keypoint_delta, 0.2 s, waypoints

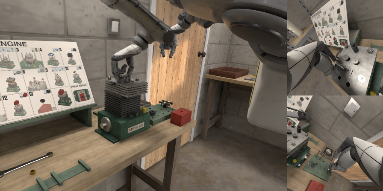R 118 71 931, 0 100 0, -72 0 69, 12, tips 15 30 134, 16 70 136, 7 47 81, -11 44 71. L -78 167 750, 0 100 1, 98 0 18, 4, tips 16 -35 134, 17 -65 136, 7 -47 78, -11 -44 69. Base. Camera 422, 2 29 96, 100 -6 0

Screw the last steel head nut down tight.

R499499499497500503504500497t500500500i500500500m500500500r500500499 L501501500494500498503500499t500497501i500504500m500500502r500500502 B500500500
